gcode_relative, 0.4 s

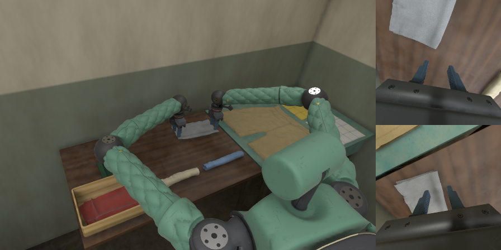R 906 -187 68, 0 0 -100, -100 1 0, 43. L 884 66 85, 1 1 -100, -99 -15 -1, 47. Camera -224 486 1073, 72 -32 -62, -35 -93 7

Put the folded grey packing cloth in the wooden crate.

T1 G91 G1 X3.0 Y-6.3 Z-11.8 A0.1 B-0.5 C0.0 S47.2
T2 G91 G1 X18.4 Y-27.0 Z-20.4 A0.1 B-0.4 C-6.3 S47.0
